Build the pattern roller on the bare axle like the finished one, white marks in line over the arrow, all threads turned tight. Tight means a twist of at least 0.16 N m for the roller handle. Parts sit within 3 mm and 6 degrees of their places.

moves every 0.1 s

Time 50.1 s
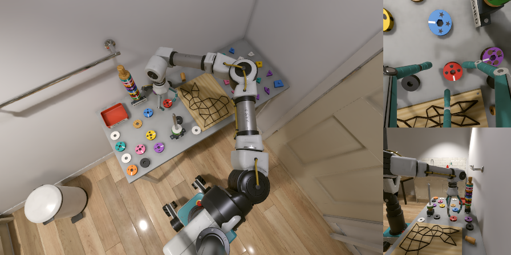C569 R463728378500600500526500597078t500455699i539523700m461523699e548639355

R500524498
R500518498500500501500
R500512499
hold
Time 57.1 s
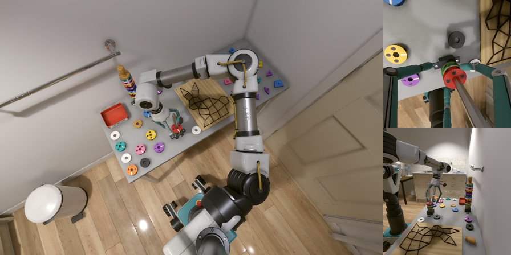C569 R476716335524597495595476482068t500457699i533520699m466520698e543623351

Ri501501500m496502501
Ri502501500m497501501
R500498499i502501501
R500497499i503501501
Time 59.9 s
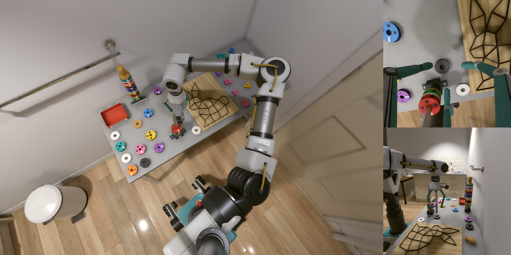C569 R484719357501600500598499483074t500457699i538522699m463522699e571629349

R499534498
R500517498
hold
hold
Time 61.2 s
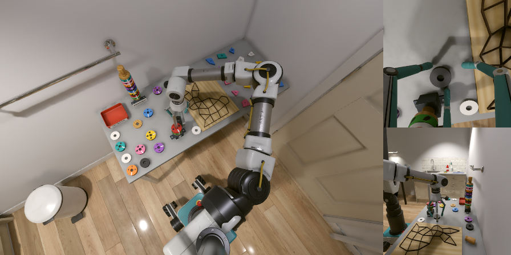C569 R484736358500600500598500483074t500457699i538522699m463522699e569637351

hold
R499499499
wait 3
Rt500503500i498499500m502499500
Rt500505500i496498500m504498500
Ri496498500
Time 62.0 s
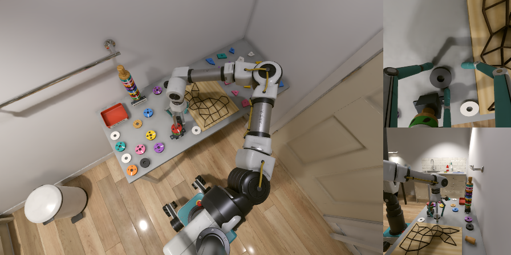C569 R484736358500600500598500483070t500459699i536521699m464521699e569637351

Rt500505500i496498500m504498500
Rt500505500i496498500m504498500
Ri496498500m504498500
hold
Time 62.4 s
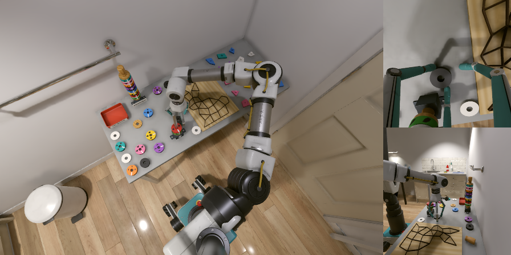C569 R484736358500600500598500483059t500465699i532518700m469519699e569637351

Rt500506499i492495499m508495499
Rt500510498i488493497m512492497
Rt500511498i488493497m513491497
Rm510490497
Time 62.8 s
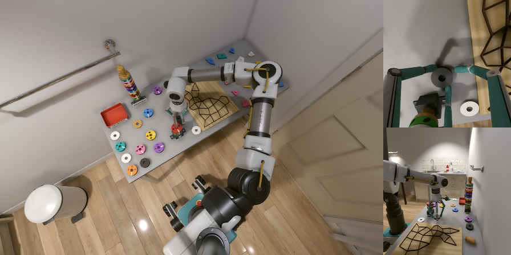C569 R484736358500600500598500483047t500468699i520512697m473520699e569637351

Rt500507499i500500501m506490499
R500497499t500505500i505503502m503490500
R500490499t500504500i506503502m501492500e501496499
R500479500t500503500i505503501m502493499e504493498
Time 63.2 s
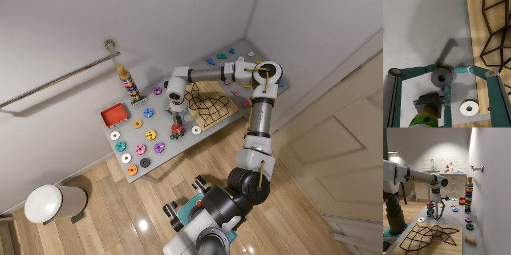C569 R484736358500600500598500483050t500467699i522513698m470518700e569637351

R500460502t500503500i504502501m503495499e506487496
R501444504t500502499i503502500m503496499e510482494
R500432505500501500500i503502500m503497499
R500427503500502500500
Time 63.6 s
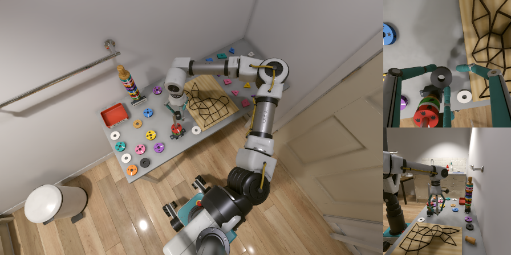C569 R484720359500600500598501483054t500466699i526515699m469518700e571631350

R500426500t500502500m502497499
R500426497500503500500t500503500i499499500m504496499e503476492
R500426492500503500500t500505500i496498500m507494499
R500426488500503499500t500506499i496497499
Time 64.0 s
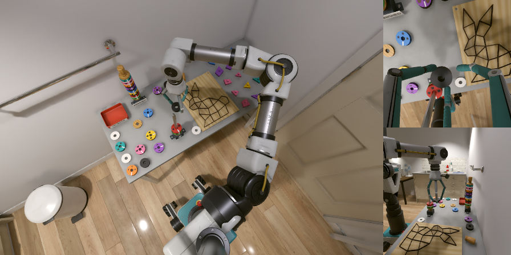C569 R484696359499600500598501479053t500467699i526515699m470518700e573623347

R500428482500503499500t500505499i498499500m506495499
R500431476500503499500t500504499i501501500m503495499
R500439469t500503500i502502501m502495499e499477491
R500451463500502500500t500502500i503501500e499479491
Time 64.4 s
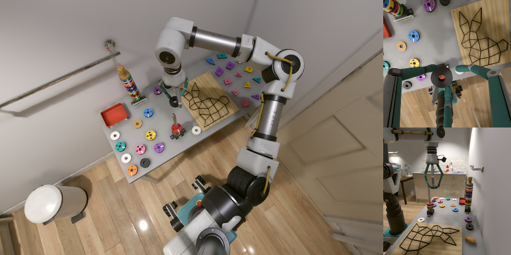C569 R484673352500600500597500476052t500467699i525515699m470519700e572615344

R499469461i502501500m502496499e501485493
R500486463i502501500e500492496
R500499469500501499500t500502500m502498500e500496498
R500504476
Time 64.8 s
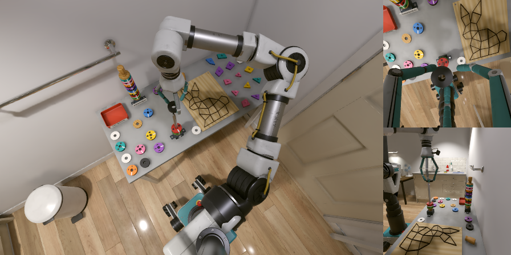C569 R484666341500600500597500475054t500467700i527516699m470518699e571610342

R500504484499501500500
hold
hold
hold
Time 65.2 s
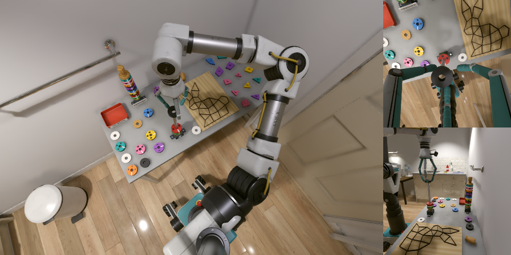C569 R484667337500600500597500474054t500467700i527516699m469518700e572610342

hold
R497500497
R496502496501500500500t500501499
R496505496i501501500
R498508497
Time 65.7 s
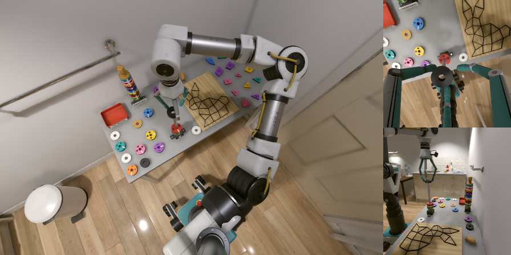C569 R483668337500600500597500474055t500466699i528516699m470518700e571610342

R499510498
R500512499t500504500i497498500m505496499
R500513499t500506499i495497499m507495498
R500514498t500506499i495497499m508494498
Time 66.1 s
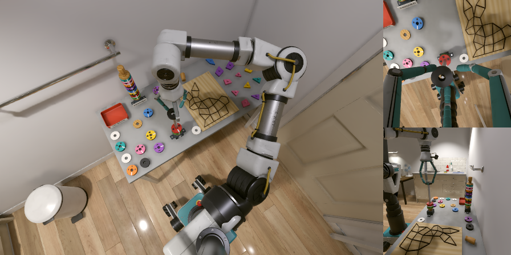C569 R483672337500600500597500474052t500467699i526515699m471518700e571612343

R500516498t500504500i498499500m505495499
R500519499t500503500i501501501m503494500
R501528500497500503500t500502500i503501501m502495500
R501537500494500506500i503501500m501496499e519527505
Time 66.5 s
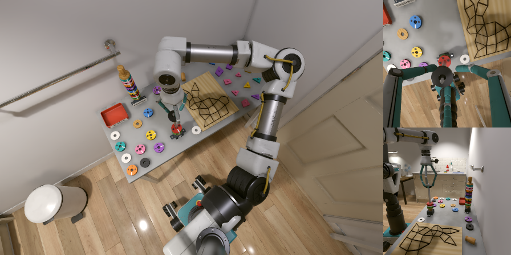C569 R483679337499600500597501474051t500467700i525515699m471519700e572615345

R502548501491500509500e527537505
R503554502489500511500i502501500e532540502
R503556501489500512500t500501500m502497500
R503554502490500511500
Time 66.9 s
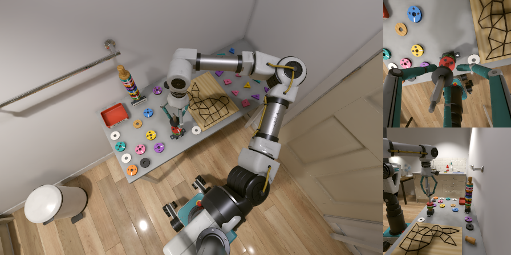C569 R483696337488599488596508474054t500467700i527515699m470519699e581626345

R502546500493500507500m502497500
R501537499
R499527499i501501500
R499519498
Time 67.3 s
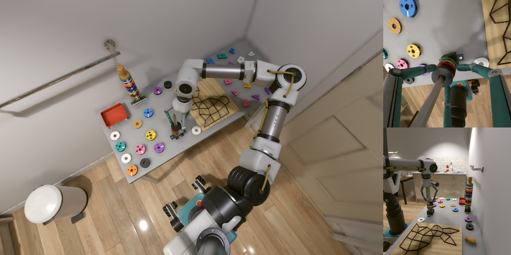C569 R483710336482597482595512473054t500467700i528516699m470519700e585635345

R499511499
hold
hold
hold
Rt500501500m501498500
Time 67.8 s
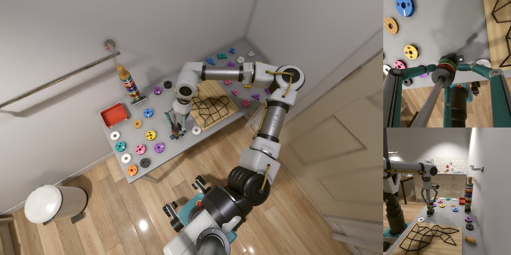C569 R483713336482597482595513473055t500467700i528516699m470518700e585636346

Rm500499500
Rt500499500m499500500
Rt500498500i501501500m499501500
R500498498t500497500i502501500m498501500
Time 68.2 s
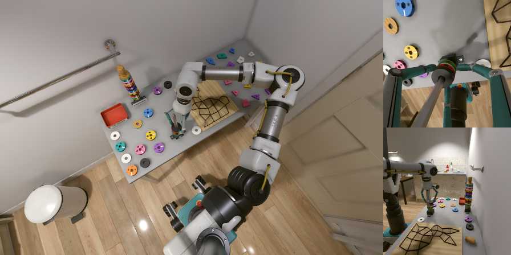C569 R483713336482597482595513473057t500466700i528517699m468519700e585636346

R500498498t500497500i503502500m498501500
Rt500494500i506503500m495503500
Rt500492500i508504501m494503500
Rm496502500
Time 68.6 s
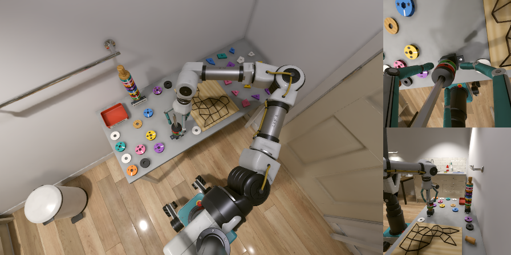C569 R483712336482597482595513473072t500458700i536520700m463522700e585636346

hold
Ri501501500
R500498499
R500495499
R500487499
R500475498e503492497
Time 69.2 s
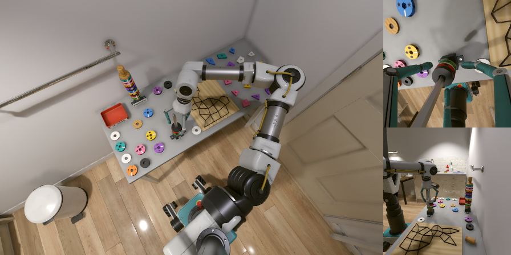C569 R483711336482597482595513473075t500456700i538522700m462522700e585635345

R500456498e502486496
R499438498501500500500e500479495
R499426498502500499500
R499423497503500497500
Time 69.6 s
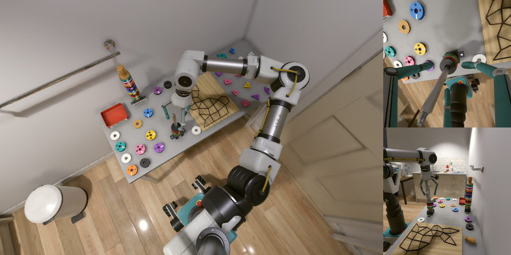C569 R483694337482597483595513473075t500456700i538522700m462522700e584629344

R499434497
R497449497502500497500
R490466497502500498500
R481479495502500497500e477481502
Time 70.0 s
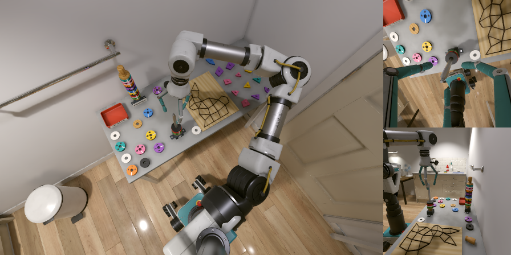C569 R482676336485598485596511473075t500456700i538522700m462522700e580622344

R460491493503500497500e459477505
R442502490504500496500e439475507
R431518488505500495500e426480508
R431533488506500495500e425487506
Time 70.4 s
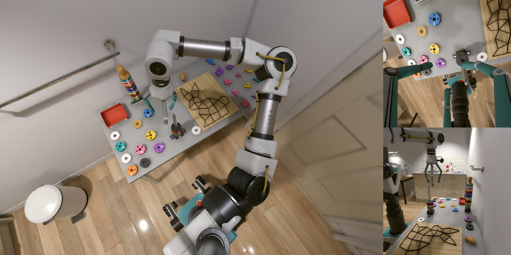C569 R466675334490599489596507474075t500456700i538522700m462522700e562613346

R441549489506500495500e431498505
R451560491506500496500e440506504
R463568493505500496500
R472573494505500496500
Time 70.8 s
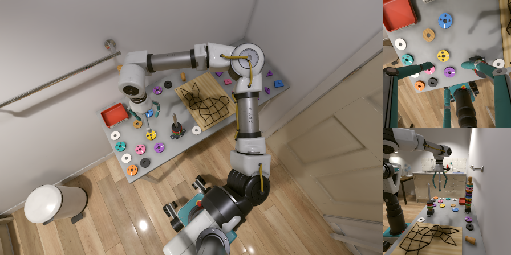C569 R450694332496600495597502474075t500456700i538522700m462522700e540613347

R481575496505500497500
R487573496504500498500
R493561497503500499500
R497545498e488519504
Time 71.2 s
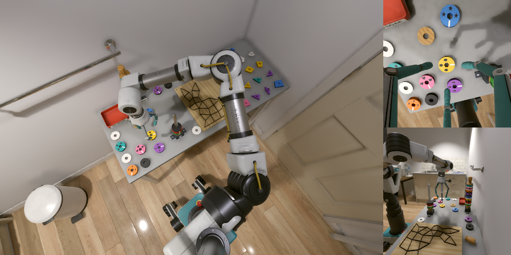C569 R445718331500600500597500474075t500456700i538522700m462522700e529622349

R499525498
hold
hold
hold
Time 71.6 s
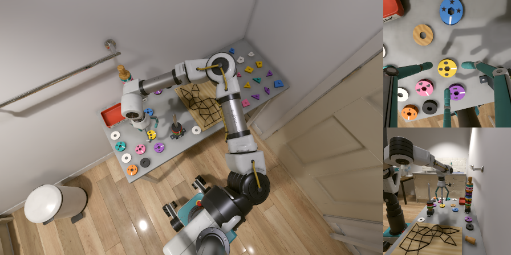C569 R444725332500600500597500474075t500456700i538522700m462522700e527624350

hold
R500509499t500503500i497498500m502498500
R501520499499500500500t500503499i496498499m504497499
R501527499t500508498i490494498m510494498
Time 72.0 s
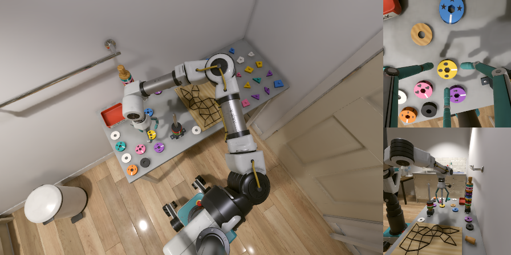C569 R444729332500600500597500474068t500459699i535520699m465520699e526626350

R501525499t500502500i498499500m502499500
R500519498i501501501m498501501
R500513498i504502501
Rt500499500i502501500
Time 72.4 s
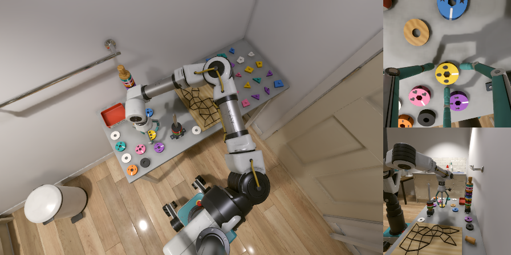C569 R444736331500600499597500474066t500460700i534520700m466520700e525630351

hold
hold
R500499499
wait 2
Rt500505500i496498500m505497500
hold
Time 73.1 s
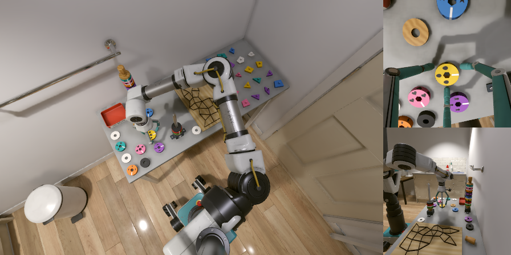C569 R444736332500600499597500474062t500463699i533519700m468519700e525630351

Rt500505500i496497500
Rt500505500i496497500m504498500
Rt500502500i498499500m503498499
Rt500508498i490494497m511494497
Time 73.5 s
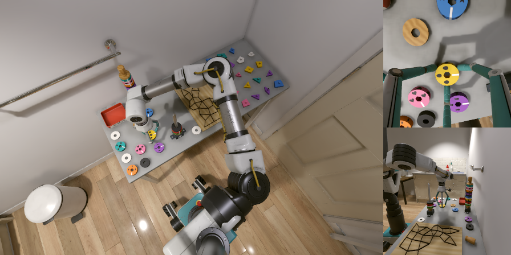C569 R444736332500600499597500474052t500467699i529516700m472516699e525630351

Rt500502499i497499499m503498499
Rt500508499i489494498m510494498
Rt500515497i482490495m519489495
Rt500519495i476486493m525486492
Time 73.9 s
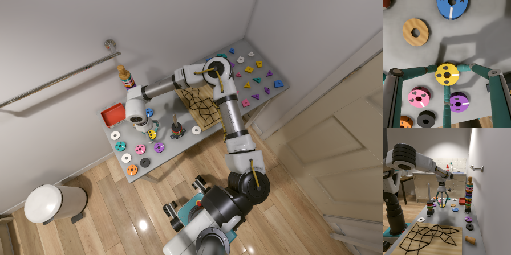C569 R444736332500600499597500474048t500470699i527515699m474515699e525630351

R500493499t500516496i479488494m521488494
R500483499t500512497i483490495m517490495
R500465499500505500500t500510498i486491496m514491496e507482497
R502445499500512500500t500509499i487492497m513492497
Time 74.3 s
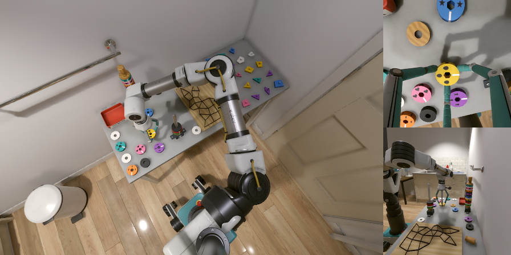C569 R444730331500600499596500471048t500470699i527516699m474515699e526628350

R503429499500521500500t500508498i488493497m512492497
R506420499500528499500t500508498m512493497
R509417499500534499500i489494497m511494497e520461488
R513417499500539499500m512493497e523460486
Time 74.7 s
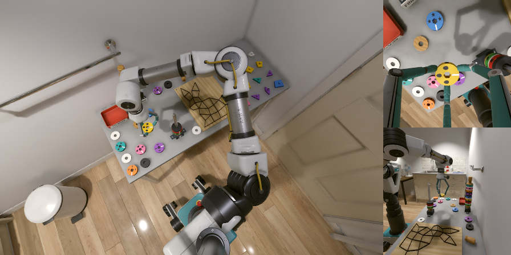C569 R447704332500600500582500442049t500469699i527516699m474515699e532615347

R518418499500542499500t500509498i487493497m513492497e526460484
R524420500500543500500t500510498i487492497m514492496e531464484
R532424501500543499500e537466483
R542430502500542499500
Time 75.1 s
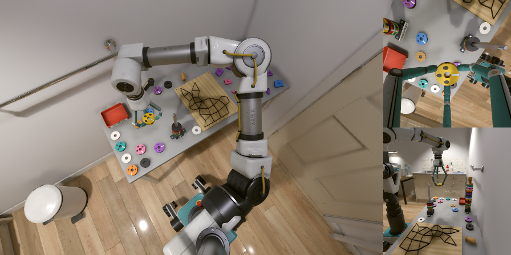C569 R455678332500600500544500410049t500470699i527515699m474515699e542602342

R553443502500539499500
R564461503500536500500e563503496
R564481503500529500500e561516501
R553496503500521499500
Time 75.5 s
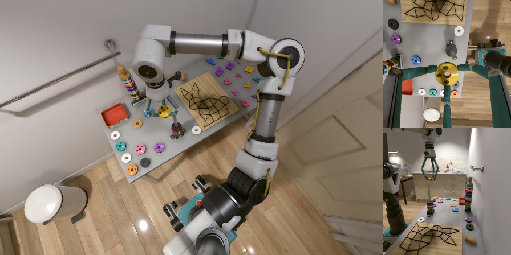C569 R475666334499600500506500400049t500470699i527515699m474515699e562600339

R534503501500513499500
R516503499
hold
R501500498500500499500
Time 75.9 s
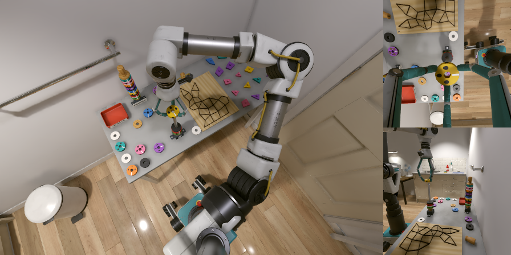C569 R481667334500600500498500400049t500470699i527515699m474515699e569603339

Rt500509499i487493497m513492497
hold
hold
R499504499t500508498i488494497m511493497
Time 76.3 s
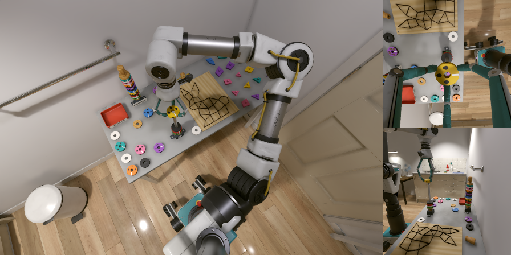C569 R481667334500600500498500400049t500469699i527515699m474515699e569603339

R499509498t500507499i491495498m509495498
R499513498t500505499i492496499m508496498
R500514499501499500500i493496499m507496498
R500515499t500504499i493496499
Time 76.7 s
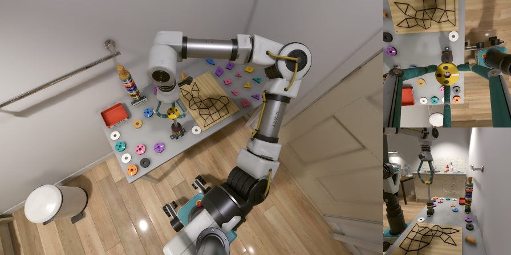C569 R481671334500600500498500400049t500469699i527516699m473515699e569604340

R500516498i494497498
R500520498500500500500m506496499
R500525499t500505499i492496498m508496498
R500536499t500507499i490494498m510494498e501512506
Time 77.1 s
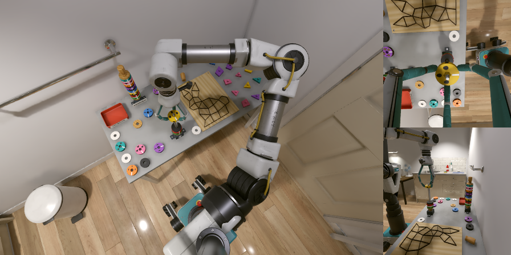C569 R481679334500600500499500400050t500469699i527516699m473515699e569607341

R500546499t500509498i488493497m512493497
R500554499t500508498
R500556499t500507499i490494498m510494498
R500550498t500506499i491494498e498528513
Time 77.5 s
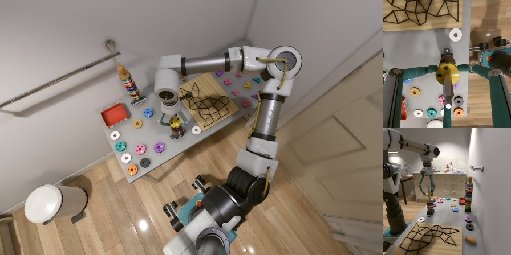C569 R481697334501600500499500400049t500470699i527516699m474516699e568612344

R500541498t500505499m509494498e498528512
R500530498i492495498e500522509
R500521499t500505499m508495498e500513505
R500512499
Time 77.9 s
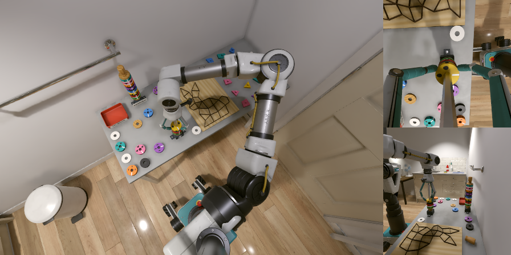C569 R481707334500600500499500400049t500469699i527516699m474515699e567619347

Rm509495498
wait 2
Rt500504499i494496499m507496498
Rt500501500i498499500m502499500
Rt500499500i501500500m499500500
Rt500499500i501501500m499501500
Rt500498500i502501500m498501500
Rt500497500i502501500m498501500
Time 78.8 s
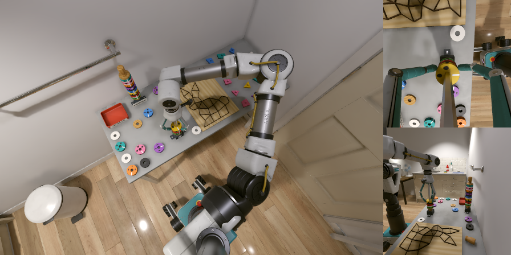C569 R481708334500600500499500400053t500468699i529517699m472517699e567619347

Rt500495500i504502500m495502500
Rt500495500
hold
hold
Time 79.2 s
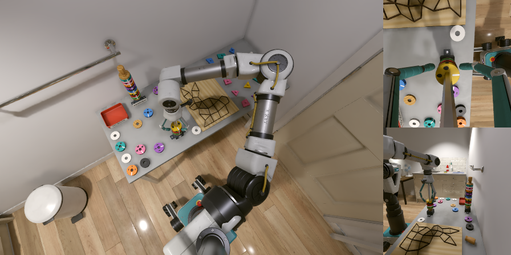C569 R481708334500600500499500400063t500462699i533519699m467519699e567619347

hold
R500497498
R500495498
R500487498
R500476499
